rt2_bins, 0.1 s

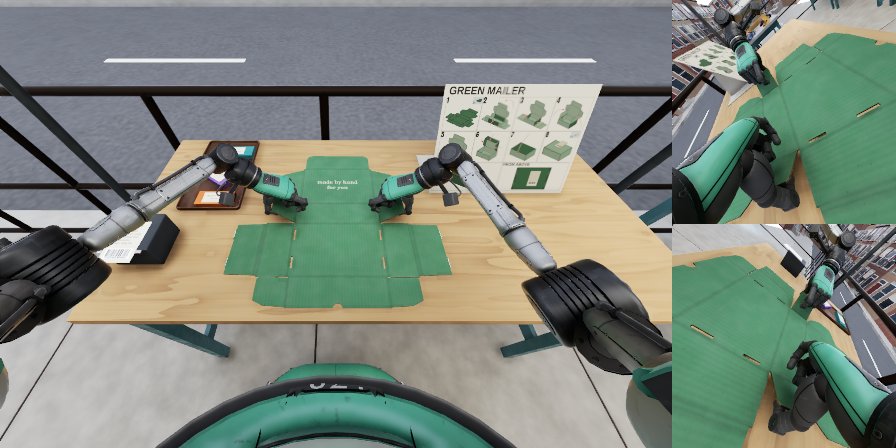R 540 -150 26, 1 6 -100, 9 99 6, 30, tips 16 16 107, 16 77 107, 6 43 74, -10 40 66, -21 39 60. L 541 135 27, 1 -7 -100, -9 99 -7, 30, tips 16 -16 107, 16 -78 108, 6 -44 74, -10 -40 66, -21 -39 60. Base. Head 0 49. Camera 113 0 552, 60 0 -80, 0 -100 0

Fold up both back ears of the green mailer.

0 128 134 132 128 128 128 178 128 128 128 128 128 128 128 128 128 128 128 128 128 128 128 128 123 133 128 128 128 176 128 128 128 128 128 128 128 128 128 128 128 128 128 128 128 128 128 128 128 128
